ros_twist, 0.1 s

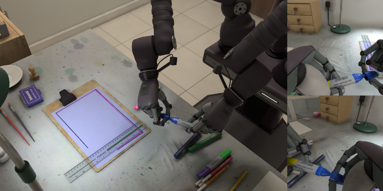R 578 -52 797, -22 50 -84, 91 42 1, 5, tips 17 27 121, 17 56 123, 7 37 66, -9 37 58, -23 35 52. L 547 18 813, 25 -52 -82, -91 -42 -1, 3, tips 15 -30 139, 15 -59 140, 7 -38 66, -10 -37 58, -23 -36 52. Camera 1009 310 1523, -45 -50 -74, -75 66 0

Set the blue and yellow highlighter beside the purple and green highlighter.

right_twist: {linear: {x: 0.016, y: -0.028, z: 0.001}, angular: {x: 0.00, y: 0.00, z: 0.00}}
right_gripper: {position: 0.000}
right_thumb: {thumb_x: 0.000, thumb_y: -0.040, thumb_z: 0.020}
right_index: {index_x: -0.010, index_y: 0.030, index_z: 0.030}
right_middle: {middle_x: 0.000, middle_y: 0.000, middle_z: 0.000}
right_ring: {ring_x: 0.000, ring_y: 0.000, ring_z: 0.000}
right_little: {little_x: 0.000, little_y: 0.000, little_z: 0.000}
left_twist: {linear: {x: -0.016, y: 0.026, z: 0.000}, angular: {x: -0.06, y: 0.07, z: 0.09}}
left_gripper: {position: 0.000}
left_thumb: {thumb_x: -0.010, thumb_y: 0.060, thumb_z: 0.050}
left_index: {index_x: -0.020, index_y: -0.050, index_z: 0.060}
left_middle: {middle_x: 0.000, middle_y: 0.000, middle_z: 0.000}
left_ring: {ring_x: 0.000, ring_y: 0.000, ring_z: 0.000}
left_little: {little_x: 0.000, little_y: 0.000, little_z: 0.000}
